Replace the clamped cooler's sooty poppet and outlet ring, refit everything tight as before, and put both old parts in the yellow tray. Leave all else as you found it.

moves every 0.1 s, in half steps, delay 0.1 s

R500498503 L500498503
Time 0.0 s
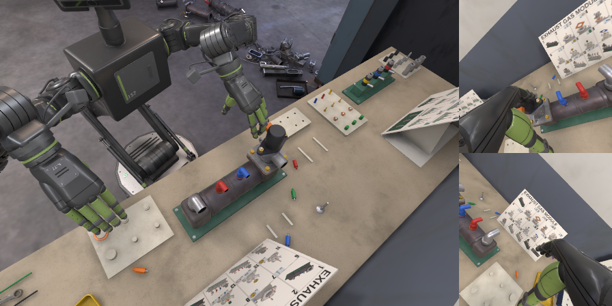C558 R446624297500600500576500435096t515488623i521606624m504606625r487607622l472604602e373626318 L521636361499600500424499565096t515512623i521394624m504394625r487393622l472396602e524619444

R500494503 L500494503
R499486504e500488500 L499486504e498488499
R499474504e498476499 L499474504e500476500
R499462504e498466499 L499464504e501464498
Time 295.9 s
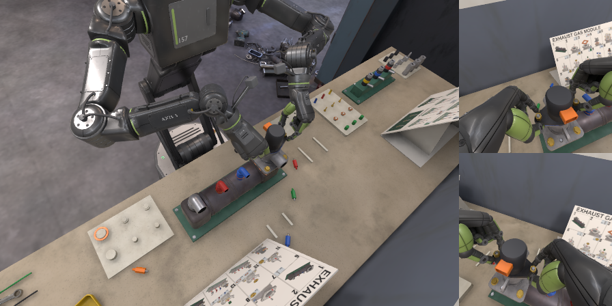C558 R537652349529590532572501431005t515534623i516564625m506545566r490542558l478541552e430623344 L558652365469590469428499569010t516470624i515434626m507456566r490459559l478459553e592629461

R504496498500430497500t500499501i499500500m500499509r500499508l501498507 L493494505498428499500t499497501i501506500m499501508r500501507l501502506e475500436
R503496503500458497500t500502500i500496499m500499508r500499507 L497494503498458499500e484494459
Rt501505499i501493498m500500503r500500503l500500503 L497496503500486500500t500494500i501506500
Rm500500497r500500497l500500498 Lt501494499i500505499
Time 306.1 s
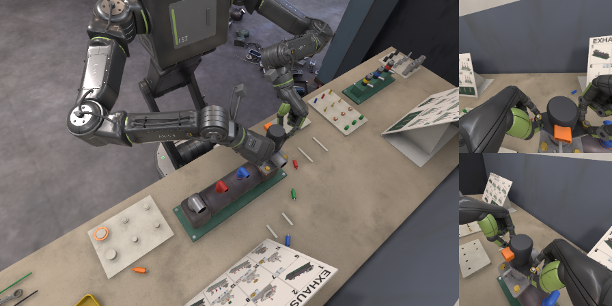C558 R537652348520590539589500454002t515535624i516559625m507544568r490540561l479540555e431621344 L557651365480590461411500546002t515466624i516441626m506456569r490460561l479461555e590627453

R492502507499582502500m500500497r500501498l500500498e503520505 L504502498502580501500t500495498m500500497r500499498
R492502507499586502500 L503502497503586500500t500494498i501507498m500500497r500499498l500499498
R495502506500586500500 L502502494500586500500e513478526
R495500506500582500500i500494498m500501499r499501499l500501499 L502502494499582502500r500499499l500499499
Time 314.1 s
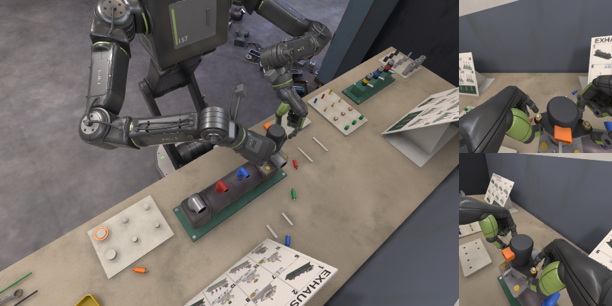C558 R537652349519590540591499458013t515527624i515566625m506544574r490540566l479539559e433629346 L557651365481590460409500542012t515472624i515434625m506457574r490459566l479461559e589628453

R495500503500544503500t500507499i501492498m500500497r500500497l500500497 L504498498500558500500
R495500506502554501500t500501500i500499500m500500501r500500501l500500501 L506498499500574500500
R497498507500554500500t500503500i500498501l500500501 L506498499500574500500t500496500i500505500
R496498505500536500500t500502501m500500502 L506498499500548500500t500495500e513484526
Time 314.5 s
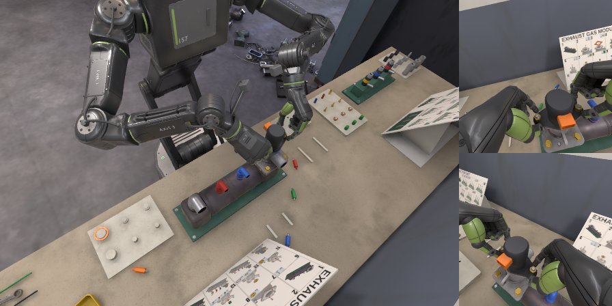C558 R537652349530590532573500432008t515531624i516563625m506543573r490540565l479539559e431630346 L557651365467590472435499576011t515471624i515435625m506457574r490459566l479461559e593627461

Rt500504500i500501500 Li501505500
Rt500501500i500498499 Lt500499500i500502500
Rt500503498i500494498m500500498r500500498l500500499 Lt500495498i501506498m500500499r500500499l500500499
Rt500505498i501492498m500500497r500500497l501500497 L499498502497500500500t500493498i501508498m500500497r500500497l500500497
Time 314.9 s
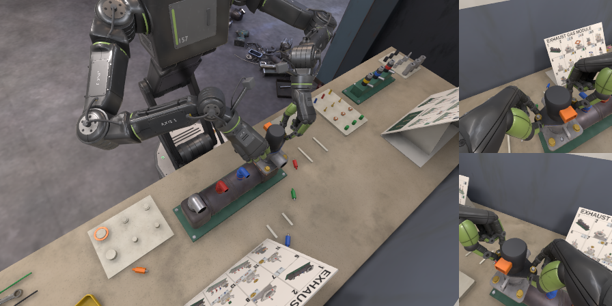C558 R537652349533590529565500424004t515533624i516562625m507544574r490540566l478539560e431631347 L558651364463590477446499584004t515467624i516440626m506457574r490459566l479461559e595625465

R500498503500504500500m500500497 L499498502499504502500
R498498506499528502500i501493499m500500497r500500497l501500497 L499498502500528500500m500500497r500500497
R495500509499556502500m500500497r500500497 L498500499501556498500m500500497r500500497l501499498
R495500509500570500500t501504499m500500497l500500498 L500500497503568500500m500500497l501499498
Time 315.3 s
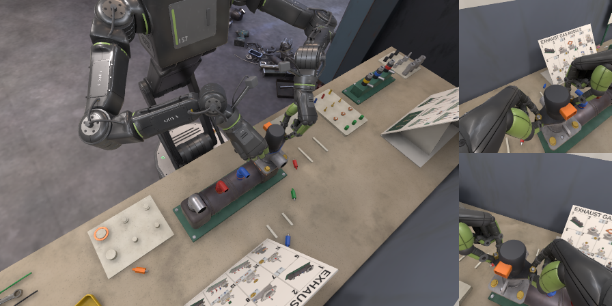C558 R537652349537590524554500416002t515535623i516560625m507544571r491540563l479539556e432631347 L558651364460590482459500591002t515466624i516441625m506457571r490460563l479461556e595624466

R495500509500574500500i501493498m500500497r500500497l500500498e564510510 L498502496502572501500t500493499i501507498m500500497r500500497l500500498
R497500510499574502500m500500497l500501498e578508514 L497502495500572500500m500500497r500500497l500500498
R498500509499570502500i501494498e583508521 L494504495500570500500t500494498i501506498
R499502507500546500500t501501500i500498499m500500501r500500501l500500501e556508517 L494504498502546501500t500498499i500501500m500500501r500500501l501500500
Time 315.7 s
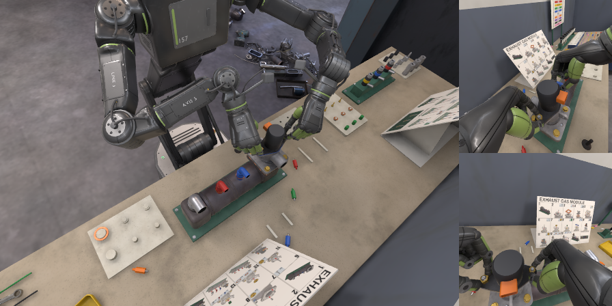C558 R536651349544590501502500400001t514536623i516560626m507544567r491540559l479540554e445633349 L558651364457590505511500599002t516466625i516442625m506456567r490460559l479460553e594623460

R499502504500518500500t500499500i500501500 L493502502502518501500t500501499i500498500l500500501
Rt499496500i499503500 Lt500502499i499495500
Rt499494500i499504500 Lt500504500i499494500l500500501
Lt500505500i499492500m500500502r500500502l500500502
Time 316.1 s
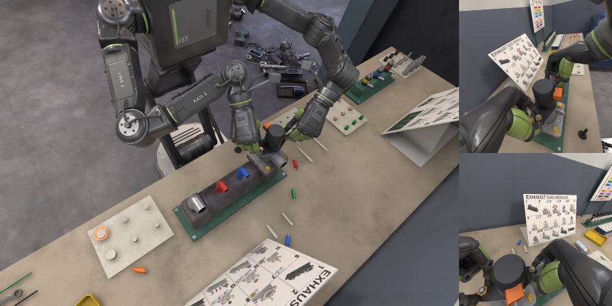C558 R536651349544590495488500401003t514535623i515562626m507544568r491540561l479540555e452634351 L558651364457590511525500597005t516468624i516440625m506456569r491460560l479460554e592623455

Rt499495501i500502500 Li499492501m500501503r500499503l500500503
Rt499495501i500501500 Li499492501m500501504r500500504
R499500502500496500500 L499502502500496500500i499493501m500500502r499500502
R500502497500468500500t499495501 L499502504501468498500i499493501m500500502r499500502l500500502
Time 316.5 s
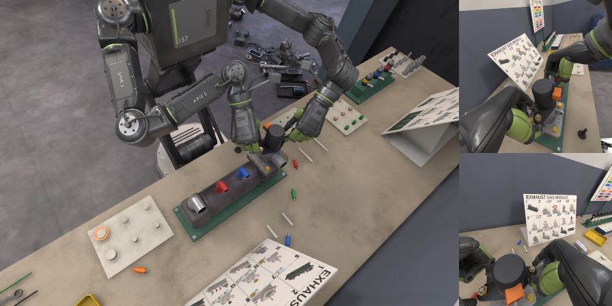C558 R536651349544590495489500401008t514532623i515565626m507544568r491540561l479540555e452634351 L558651364457590510524501597012t516472624i515435625m506457572r490460564l478460557e592623455

R499502494500436500500t498496501 L499502507501434498500r500500502
R498502493500420500500t498496501e414486479 L498502509500420500500e514508550
R499500494500418500500t497497501 L495500509500418500500l500501501e503520531
R501496493500416500500t499499500 L494498508500418500500i500502500m500499501
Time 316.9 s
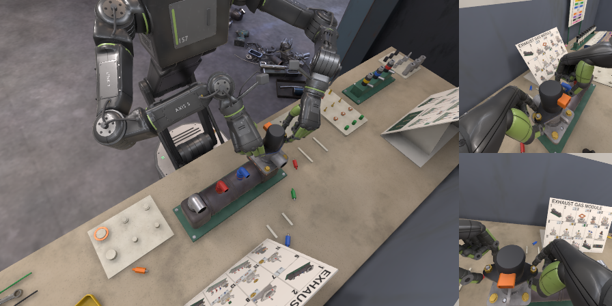C558 R537652349539590518541501409013t513527624i515565626m507544568r491540561l479540555e436632347 L558652365458590488471499596015t515473624i515429626m506457574r490460566l478460559e595625465

R502496494501416498500t500503500 L495496506498418499500i500504500l501501501
R503494497501444496500t501504500 L496496505497444500500i500504500
R500494500501478496500 L499496502499476502500
hold
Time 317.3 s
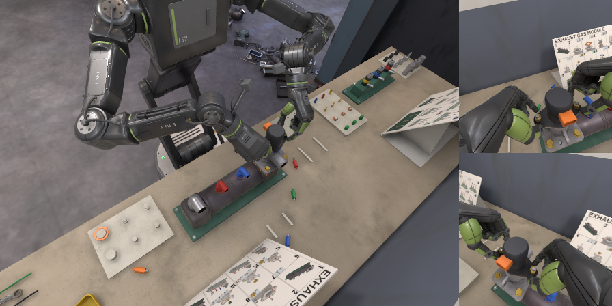C558 R537652349529590533574501433010t513530624i515565626m507544568r491540561l479540555e431629346 L557651364466590471435500576013t515473624i515433626m506456574r490460566l479461560e593627463

Rt500501499 Li500501500
Rt501499500i500501500m500500502r500500502l500500502
hold
Rt501498501m500500502r500500502
Rm500500502r500500502l500500502
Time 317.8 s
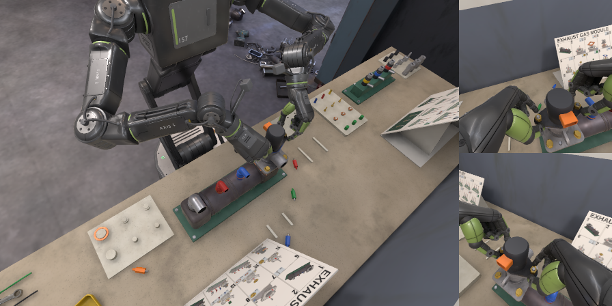C558 R537652349529590533574500433010t514530624i515566626m507544570r491540562l478540557e431629346 L558651364466590471435500576013t515473624i515434626m506456574r490460566l479461560e593627463

Rt501498501m499500502
Rm499500502r499500502l500500502
R500498500500490500500i500499500m500500502 L497498503500492500500i500503499
R503498500498464499500m500500502r500500502 L496498505500472500500t500495499i501507498m500500498r500500498l500500498
R503496500498454499500t500507500i500494500m500500502l501499501 L496498505500462500500t499497501i500506500m500501500r499500500l500500499
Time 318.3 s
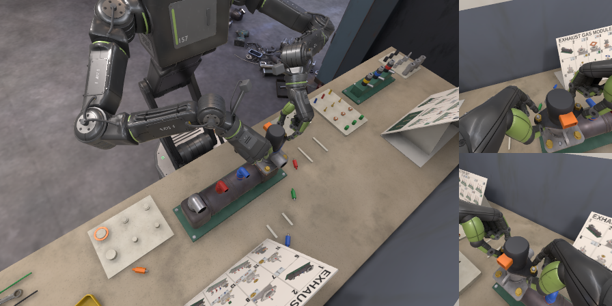C558 R537652349525590536582500442013t515528625i515567626m506544573r490540565l478540559e431629346 L558651365469590469428499569011t516472624i515437625m506456574r490460566l479461560e593628461

R500496500500472500500i500498500 L496498502498476499500t499497501i500503501
R499498502500492500500 Lt500498501i500502501m500500501r500500501l500500501
Rt500505498i501492498m500500499r500501499l500500499 Lt500495500i500502500
Rt501507497i502489497m500500497r500500497l500500497 Lt501494499i501506499m500499499r500500499
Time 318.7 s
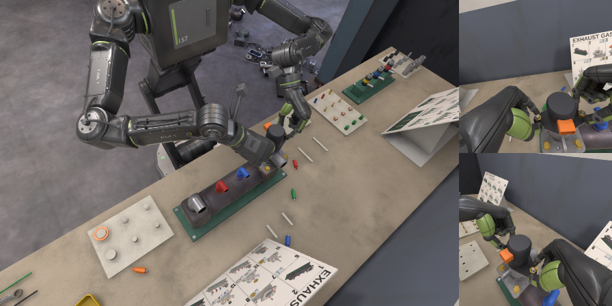C558 R537652348521590539588500453005t515534625i515565626m506544574r491540566l479539560e432628346 L558651365473590465421500561006t515469625i516440626m506457574r490460566l479461559e592629459

Lt501492497i502509497m500500497r500500497l501500497
Rm500500497r500500497l501500497 Lt500497500i500501500m499500500r499500500l501500500
Rm500500497r500500497l501501497 L499498502t500498500m500500501r500500501l500500501
R497500503500512500500m500500497 L499498502501512498500t500498500i500503499
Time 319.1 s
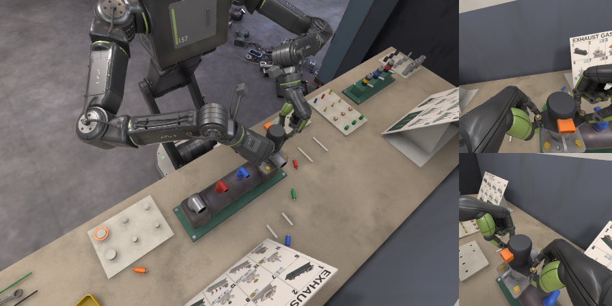C558 R537652348521590539588500453002t515535624i516559625m506544571r491540563l479539556e432628346 L558651365473590465421500561003t515466625i516441626m506456573r490460565l479461559e592629459

R495500506499540502500m500500497r499500497l500500498 L500500500503540500500t500495498i501508497m500500498r500500498l500499499
R492502507500564503500m500500497l500500498 L503500497502564501500t500497499i501506498m500500497r500500497l501500497
R494502508502572501500 L504500498500572500500t500498499i501505499m500500497l501500497
R494502508499574502500m500500497r500501498l500501499 L501500498500574500500t500495498i501507498m500500497r500500497l500500498
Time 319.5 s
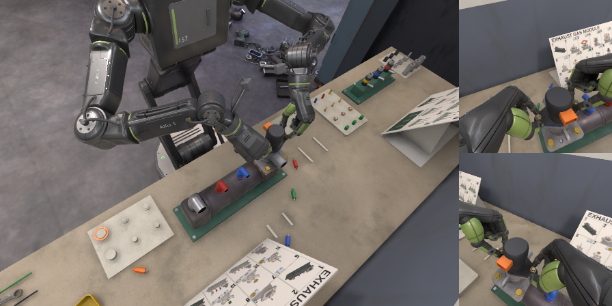C558 R537652349534590528563500422001t514536623i517560625m506544567r490540559l479540553e431630346 L558651364462590480452499588003t516466624i516441626m506456571r490460563l479461557e594626465

R494502508499574502500 L498500496500574500500t499493498i501508498m500500497r500500497l500500498
R495500506500562500500t501503499i500496499m500500499r500501500e549508506 L498500496499562502500t500496499i501505499m500500499r500500499
R496500505500534500500t500501500i500499500m500500501r500499501l500499500 L496502499499534502500t500499500i500501500m500500501r500500501l501500501
Rt500498500i500501500m500500502 Lt501502500i500497500m500500502r500500502
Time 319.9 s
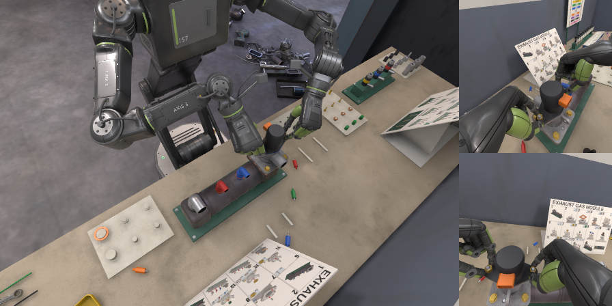C558 R537651349543590512526500403001t514536623i516561625m506544565r490541558l479540553e438631347 L559651364456590496491500600003t516467624i516442626m506456569r490460561l479461555e594625463

R497500500500502500500t500496500i500503499 Lt500504500i499495500l500500501
Ri500502499 L493502502t500506500i499492500m500500501r500500501l500500501
Ri500502500 Li499492500m500500502r500500502l500500502
R499498502t501497501m500500502r500500502l501500502 Lt500502500
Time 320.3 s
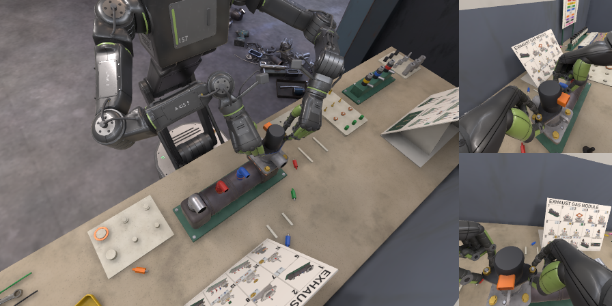C558 R536652349543590511524500403007t514532623i517563625m506544567r490539559l478539553e440632348 L558651364456590496492501600012t516472624i515436625m506456572r490460564l479461558e594625463

Rt501497501i499501501m500500505l500500503 Li500495500m500500502r500500502l500500502
R500498500499486502500t501497501i499501500m500500505r500501504l500500503 L497500503502488501500
R501500498500454500500i499501500m500500505r500501504 L496500505503456500500i500498500e500512513
R501500496502426501500t500498500m500500502l501500502 L497500507501428498500
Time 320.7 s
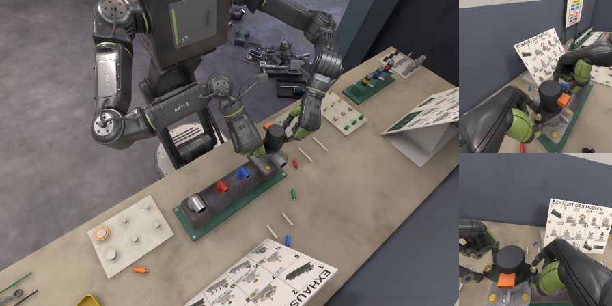C558 R537652349540590517539500408010t515529624i516565625m507544572r490540563l478539556e436631347 L558652364457590491478499598014t516473624i515431625m506456574r490460566l478461559e594626464

R499498494500416500500m500500502r500500502 L494494508498416499500i500502500m500501501
R501496496500416497500t500499500l500500502 L492494507498416499500i500503500
R505494497501418496500r500500501l500500502 L493494505497416500500
R507494498501428496500 L495496503497428500500
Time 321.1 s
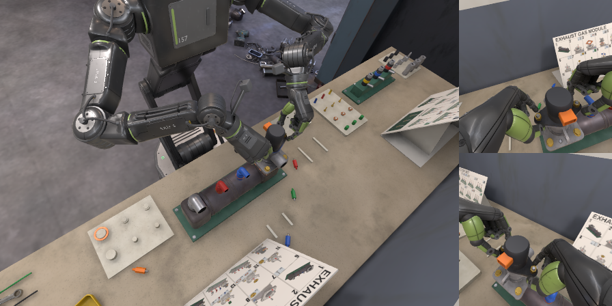C558 R537652348522590537585501448013t515528624i515567625m507543574r490540565l479539558e431627346 L557651365471590467425500566013t516473624i515433625m507457574r490460566l478461559e592629460

R503496503500458497500 L497496503500458500500
hold
R498498506i500499500
hold
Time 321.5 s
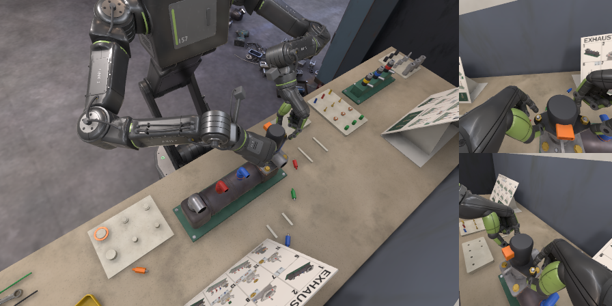C558 R537652348516590541593499464012t515528624i515566625m507543574r490540566l479539559e434627346 L558651365478590462414500551012t516473624i515434625m507457575r490460566l478461559e590630456

Ri500498500
hold
hold
hold
R495502503500530503500t500501500i500498500
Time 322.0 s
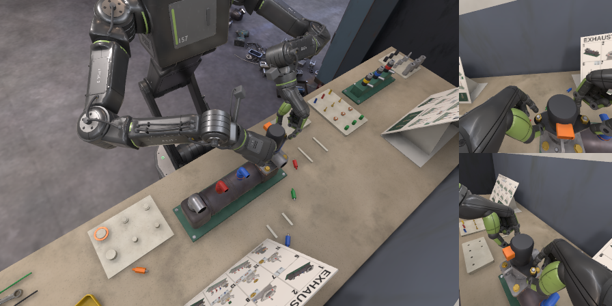C558 R537651348516590541593499464012t515528624i515566626m507543574r490540566l479539559e434627346 L558651365478590463414500551012t516473624i515434625m507457575r490460566l478461559e590630456

R493502505500560503500 L499498502500506500500t500499500i500501500
R492502507499572502500 L500498500500530500500
R494500508500572500500 L503500500500558500500
R497498507500572500500i499499499 L506500499500570500500t499500500
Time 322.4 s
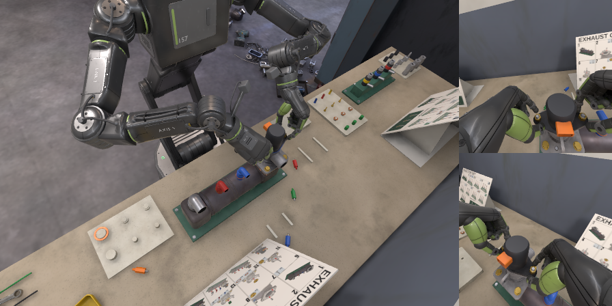C558 R537652348528590533575500434011t515528624i515565626m507543574r490540566l479539559e430627346 L557651365474590465420500559011t516472624i515434625m507457575r490460566l478461559e591630458

R499498507500568500500t500504500i500493499 L507500498500568500500t499495500i500505500
R499496504500542500500i500499500 L504498498499542502500
R497496503500514500500t500504500i500501500 L503496500497514500500t500495500i500505500
Ri500501500 Li500503499
